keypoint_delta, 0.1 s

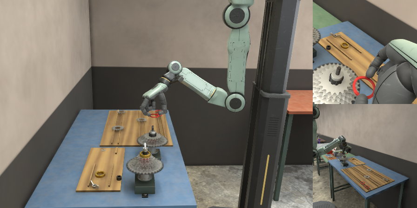R 2 484 1342, 6 96 -26, -93 -4 -36, 23, tips 23 27 129, 23 85 131, 8 54 78, -14 50 69. Base. Camera 678, 1 30 95, 100 -2 0

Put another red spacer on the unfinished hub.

R496503455484500491513500501t500504499i501496499m500500500r500500500
